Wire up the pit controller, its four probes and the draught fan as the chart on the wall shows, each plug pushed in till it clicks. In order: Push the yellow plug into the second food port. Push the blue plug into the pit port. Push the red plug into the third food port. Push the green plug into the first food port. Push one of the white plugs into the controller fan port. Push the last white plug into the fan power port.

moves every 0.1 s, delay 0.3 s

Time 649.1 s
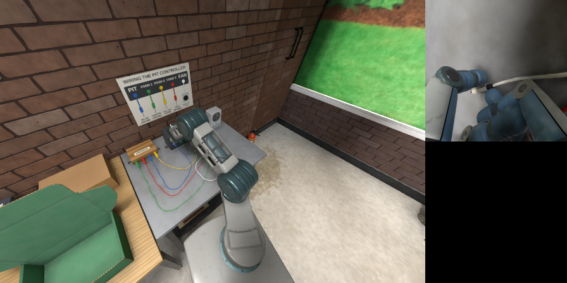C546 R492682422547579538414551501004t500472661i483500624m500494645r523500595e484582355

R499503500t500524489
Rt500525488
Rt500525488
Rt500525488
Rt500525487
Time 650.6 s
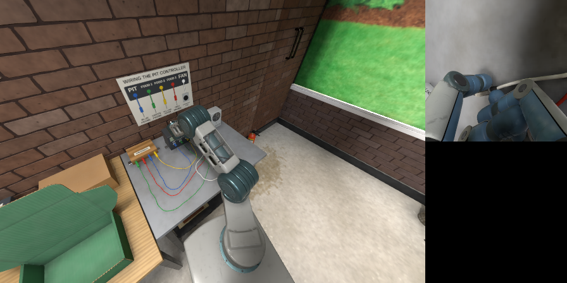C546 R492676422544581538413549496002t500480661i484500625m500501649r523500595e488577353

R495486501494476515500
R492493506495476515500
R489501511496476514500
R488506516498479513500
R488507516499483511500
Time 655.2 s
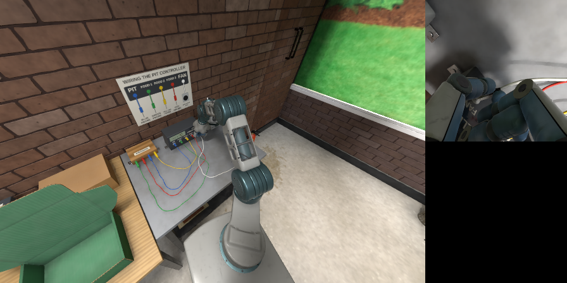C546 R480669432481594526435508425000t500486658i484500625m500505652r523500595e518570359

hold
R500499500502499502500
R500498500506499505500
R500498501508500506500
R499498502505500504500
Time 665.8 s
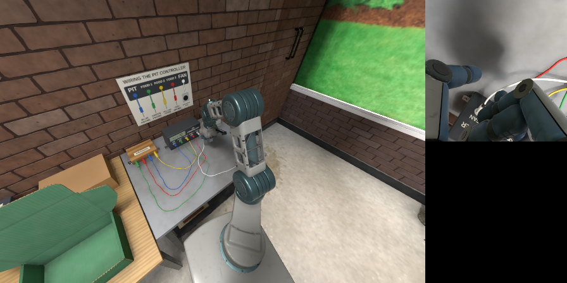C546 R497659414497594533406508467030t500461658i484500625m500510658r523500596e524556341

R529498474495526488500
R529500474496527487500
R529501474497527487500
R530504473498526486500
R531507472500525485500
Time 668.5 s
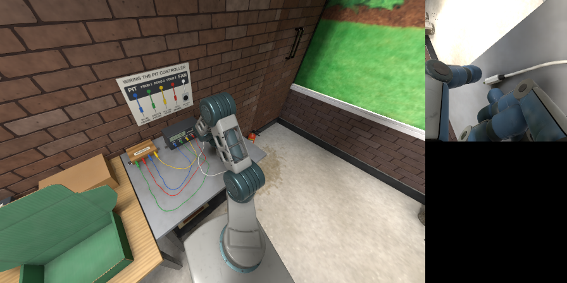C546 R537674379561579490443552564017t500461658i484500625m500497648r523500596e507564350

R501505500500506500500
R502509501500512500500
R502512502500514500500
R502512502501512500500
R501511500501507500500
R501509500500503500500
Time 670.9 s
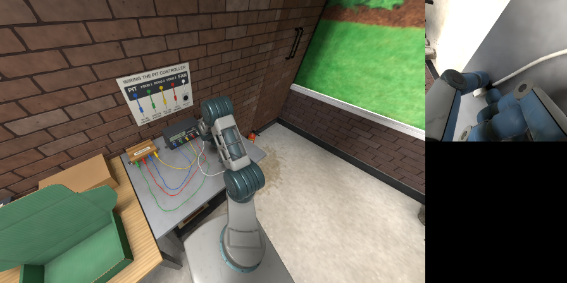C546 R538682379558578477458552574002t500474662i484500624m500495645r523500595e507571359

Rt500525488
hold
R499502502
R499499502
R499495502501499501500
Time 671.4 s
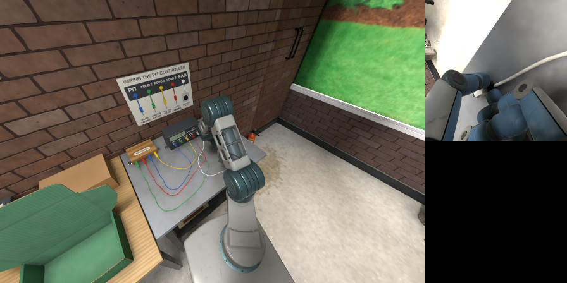C546 R538682379558578477458553574001t500476661i484500625m500497646r523500595e506571359

R500488501501498502500
R500480502500496503500
R500469507499490506500
R499462513497483509500
R499462522497477511500
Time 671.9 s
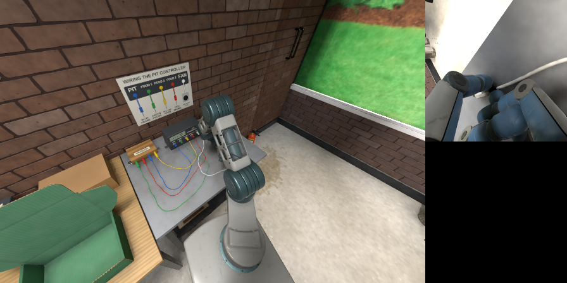C546 R538679379557579479457551574001t500481660i484500625m500501649r523500596e508569357

R498468530497474512500
R498478536498472511500
R497487538499471510500
R496495537500471509500e520500498
R497499536501471508500
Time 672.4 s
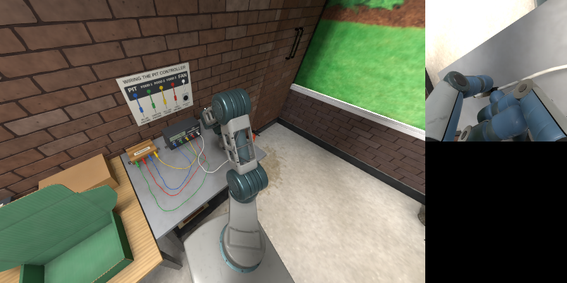C546 R537661391546588495424543549001t500481660i484500625m500502649r523500596e520557344

R498503536502470508500
R496505536503470507500
R495506536504470505500
R494506537506470504500
R493507538507470504500
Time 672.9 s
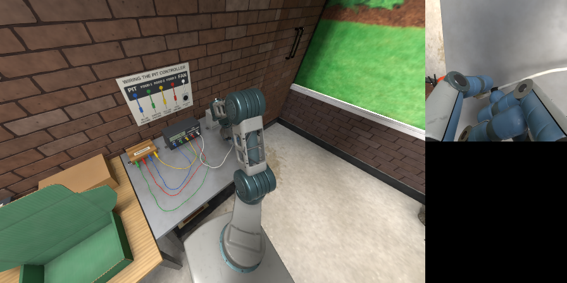C546 R535659411529594516404530502001t500481660i484500625m500502649r523500596e529557344

R492507539507470503500
R489508541508470502500
R486510544509471501500
R482511546509476500500
R479511546508482500500
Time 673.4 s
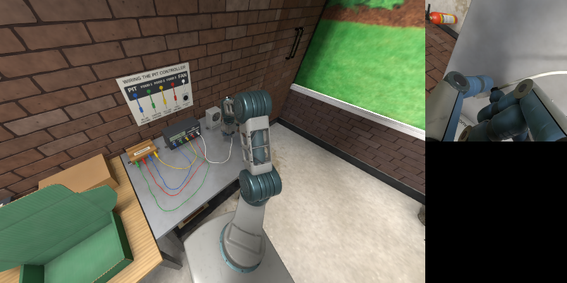C546 R531662429512593534413526458001t500481659i484500625m500502649r523500596e534561349

R478509539505489500500
R481507529
R486505519
R490504512
R495503506
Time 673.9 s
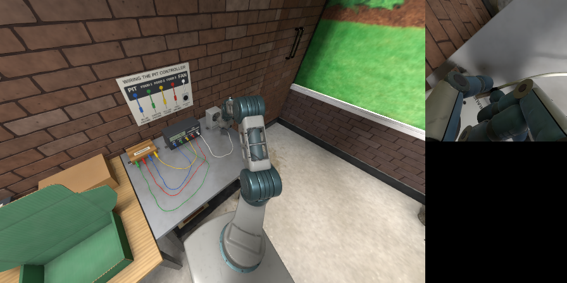C546 R522667452497588547435533432001t500481659i484500625m500502649r523500596e534571361

hold
R500500500501500500500
hold
hold
hold
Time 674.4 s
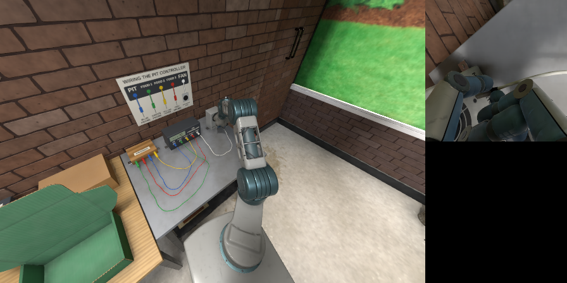C546 R517669458496588547435533432001t500481659i484500625m500502649r523500596e531576365

hold
R499500499498499498500
R497500498497498497500
R496500498497497497500
R497500499
R498500501
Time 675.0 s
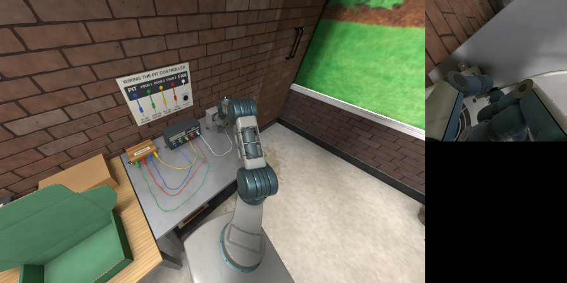C546 R517669458497589546436534431001t500481659i484500625m500502649r523500596e530576365

R497500503
R497499503
R498499503
R498500502
R498500503
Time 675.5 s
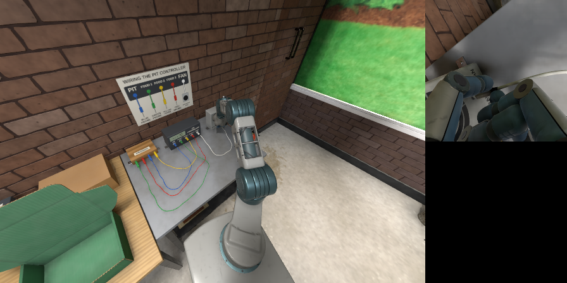C546 R515669458498590544438534429001t500481659i484500625m500502649r523500596e529577366

R498500503
R498499503
R497500503
R496500504t500508497
R496500505t500512495
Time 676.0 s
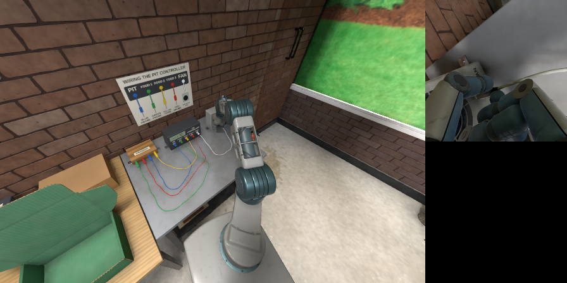C546 R514669459498590544438534429001t500482659i484500625m500502649r523500596e528578367

R500500500500500500500t500516492
Rt500521489
Rt500524487
R500500500t500524486
hold
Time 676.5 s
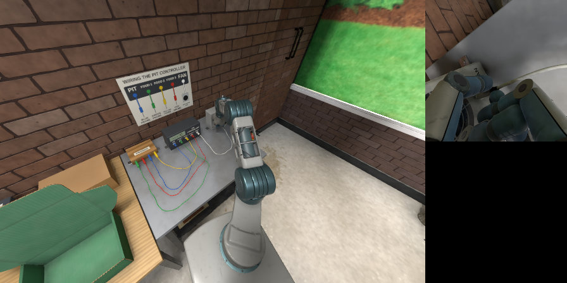C546 R514669459498590544438533429001t500481660i484500625m500501649r523500596e528579367

hold
R499500500501499500500
R499500500504499503500
R499500500508500506500
R498500501507500506500
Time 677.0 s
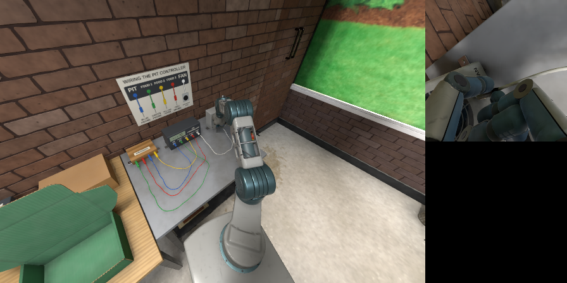C546 R514669459498590544438533429001t500483659i484500625m500503650r523500596e528578367

R497499502
R496499504
R495498505
R495498505t500504499
R494499506t500506498
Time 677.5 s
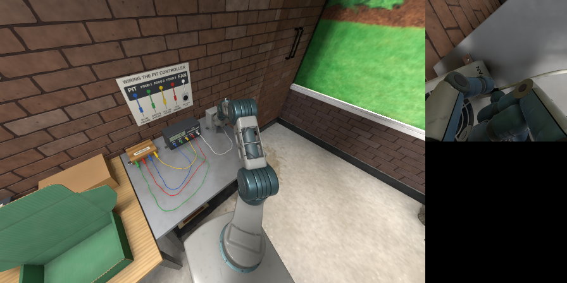C546 R514669460492586551436535432001t500483658i484500625m500503650r523500596e531576365

R494499507t500510497
R493499507t500517493
R492499508t500522489
R491499509t500524487
R499501501500500500500
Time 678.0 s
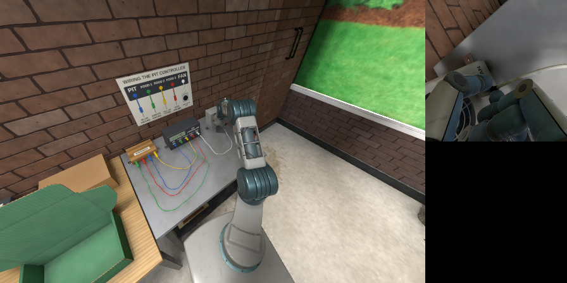C546 R513669461493586550436535432002t500480660i484500625m500501648r523500596e530577366

R498500499501499500500
R498501500
hold
R498500502
R498500502
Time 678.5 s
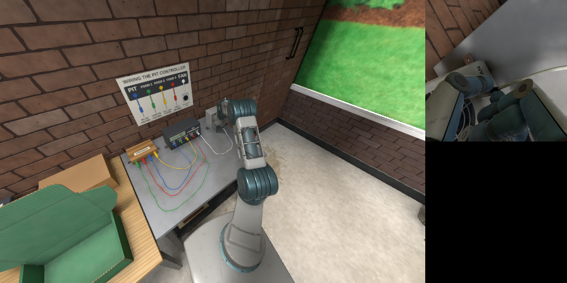C546 R514669460493586551436535432001t500482659i484500625m500503649r523500596e530577366

R498500501
R498499501
hold
R497499502
R496499503
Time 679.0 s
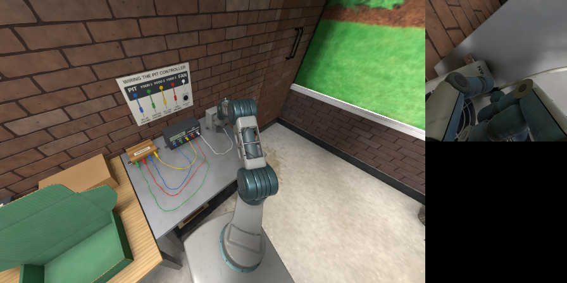C546 R514669460493586551436535432001t500483659i484500625m500503649r523500596e531577366

R496499504
R495499505
R494499506
R492499507
R491499508
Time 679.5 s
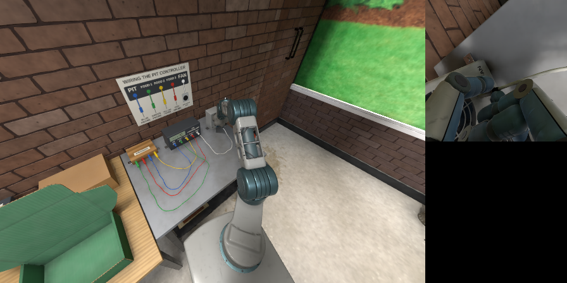C546 R514669460493586551436535432001t500483659i484500625m500503649r523500596e530577366

R491500508
R493500507
R492499508
R491499509
R499501501500500500500
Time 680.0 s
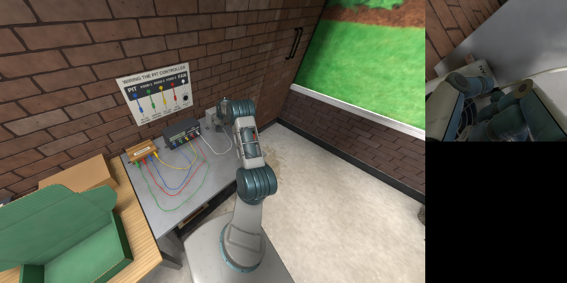C546 R513669461493586550435535432001t500483659i484500625m500503649r523500596e529578367

hold
hold
hold
R499501502
hold
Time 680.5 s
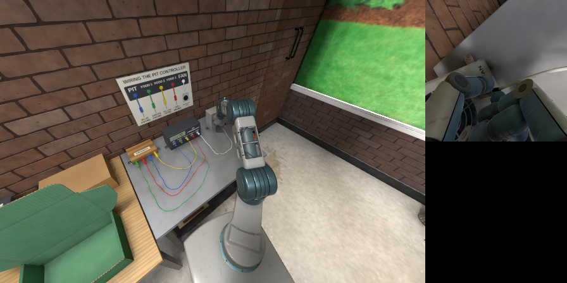C546 R513669461494586550435534432001t500483659i484500625m500503649r523500596e530577366

Rt500500499m500485490
Rt500491498m500507505
Rt500491498m500509506
Rt500491497m500513507
Rt500489499m500513507
Rt500484501m500507504
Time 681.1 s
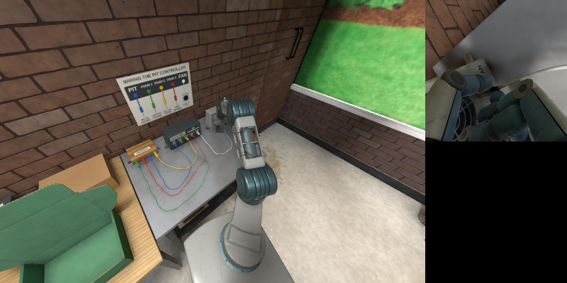C546 R513669461493586550435535432007t500478658i484500625m500504650r523500596e530578367

Rt500489502m500498502
Rt500495501m500494500
Rm500494499
Rt500501500
Rm500498500
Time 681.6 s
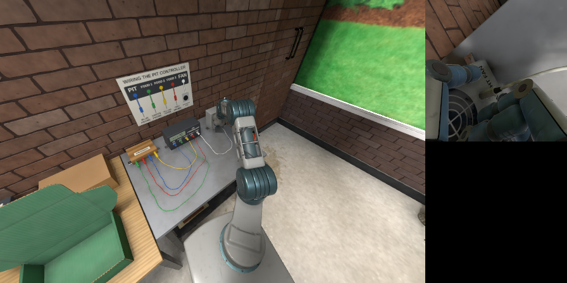C546 R513669461493586550435535432036t500460658i484500625m500515658r523500596e530578367

R499500500m500497500
Rm500495500
Rm500494499
R500498499t500504500i520500519m500515500r484500536
R502491495t500492500i557500532m500547496r434500562
R505483489t500479499i560500526m500555495r419500558
R511473482t500468499i558500511m500548497r419500541
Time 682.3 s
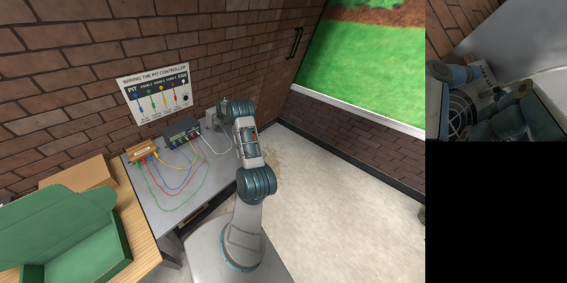C546 R513669461493586550435534432029t500461658i484500626m500509658r523500596e529578367

R511465481t500465500i562500501m500538500r413500504
R517463477t500465500i547500501m500530503r423500486
R520460477i529500499m500520502r440500485
R519459477t500490499i513500499m500512500r452500480
R518461476
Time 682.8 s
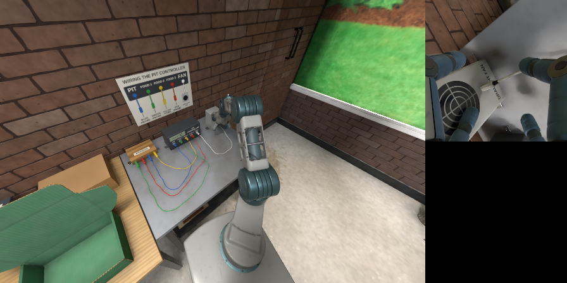C546 R518659454493586550435535432123t500429658i563500659m500571657r443500659e534569359

R525464473r509500505
R527466472r522500513
R524471475r522500513
R521476478r513500506
R517482483
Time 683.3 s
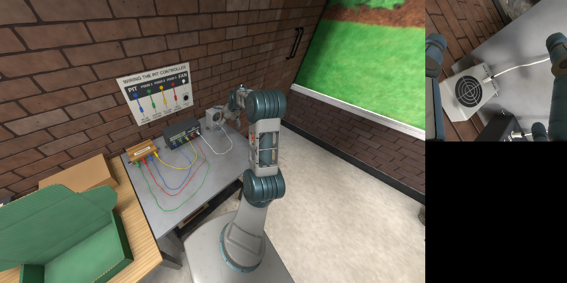C546 R529639441493586551435535432160t500407658i594500657m500593658r384500645e543556342

R511487488
R506494495
hold
R500500500
hold
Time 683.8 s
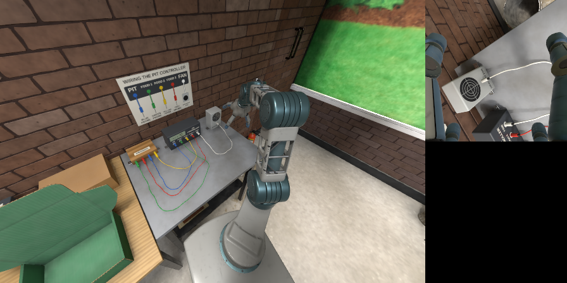C546 R539628431493586551435535432160t500407658i594500657m500593658r406500657e549551329

R498499500
hold
hold
hold
hold
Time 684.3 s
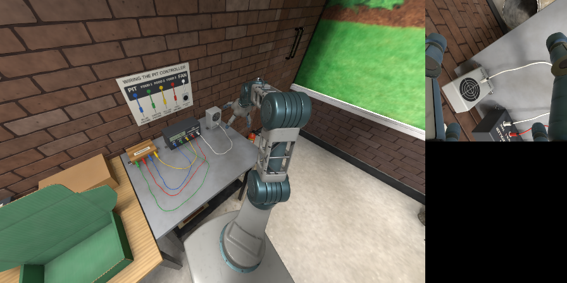C546 R540627430493586550435535432160t500407658i594500657m500593658r407500657e549551329

hold
hold
hold
hold
hold
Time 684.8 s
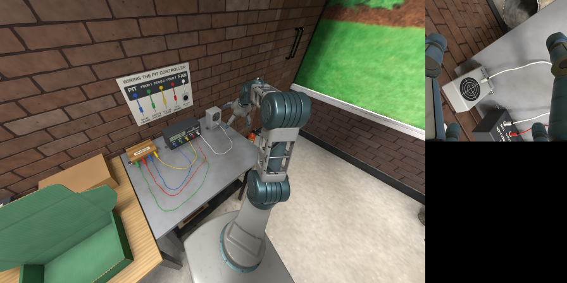C546 R539627430493586550435535432160t500407658i594500657m500593658r407500657e549551329

hold
hold
hold
hold
hold
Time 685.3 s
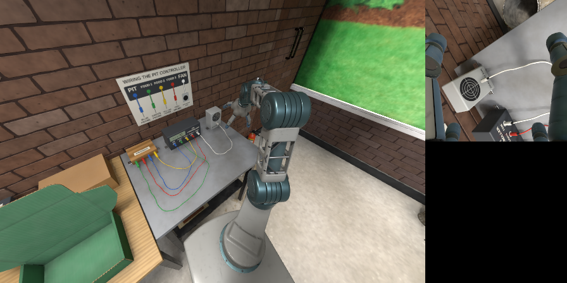C546 R539627430493586550435535432160t500407658i594500657m500593658r407500657e549551329

done
